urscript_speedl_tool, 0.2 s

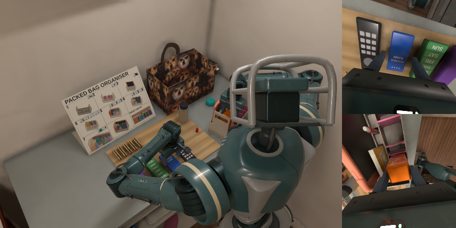R 290 946 918, -2 100 0, 79 1 -61, 55. L 8 1052 734, 0 100 0, -78 0 -63, 70. Base. Camera 1102, 0 72 70, 100 -1 0

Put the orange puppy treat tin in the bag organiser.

speedl(in_tool([0.001, 0.000, 0.082, -0.02, 0.01, 0.00]), a=5) # right
rq_move(149) # right
speedl(in_tool([0.000, -0.002, 0.073, 0.04, 0.03, -0.04]), a=5) # left
rq_move(92) # left
set_base([0.000, 0.000, 0.00])
